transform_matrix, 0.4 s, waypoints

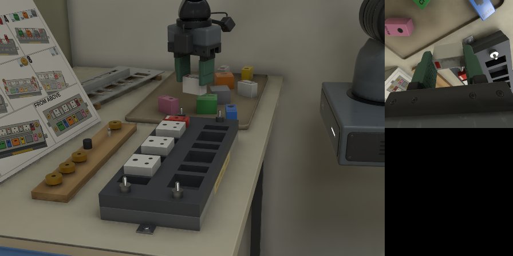R 458 71 108, 0 0 -100, -89 46 0, 44. Base. Camera 345 1098 381, 11 -93 -35, -99 -11 -1
matrix: -0.459 -0.888 0.001 0.458 -0.888 0.459 0.001 0.071 -0.001 -0.001 -1.000 0.108; gripper: 0.044
base: 0.000 0.000 0.000

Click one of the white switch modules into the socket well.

matrix: -0.177 -0.984 -0.012 0.485 -0.984 0.177 0.003 0.217 -0.001 0.012 -1.000 0.113; gripper: 0.034
